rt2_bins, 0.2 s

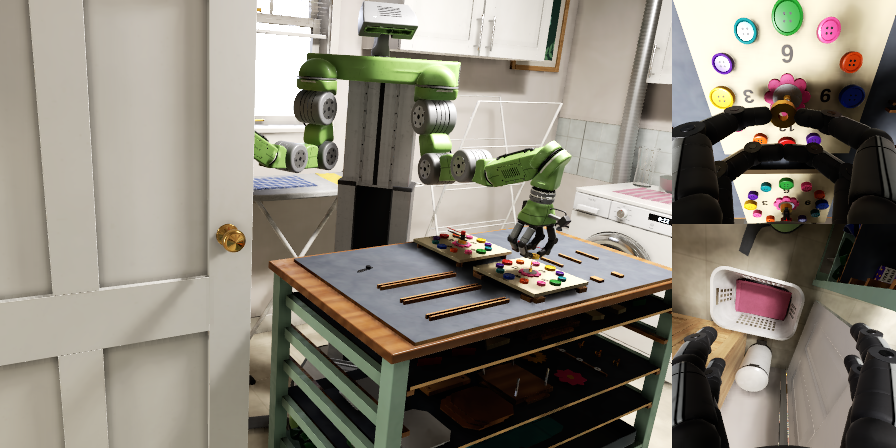R 477 -338 80, 0 0 -100, 49 87 0, 126, tips 18 -74 147, 18 74 147, -18 74 147, -18 -74 147. L 487 507 76, -5 -6 -100, 69 -73 1, 19, tips 18 16 130, 18 -19 130, -18 -6 126, -18 6 126. Base. Camera 1946 340 522, -94 -22 -27, -25 97 6

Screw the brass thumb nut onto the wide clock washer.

0 128 128 128 128 128 128 0 128 128 128 128 128 128 128 128 128 128 128 128 128 127 128 128 128 128 248 128 128 128 128 128 128 128 128 128 128 128 128 128 128 128
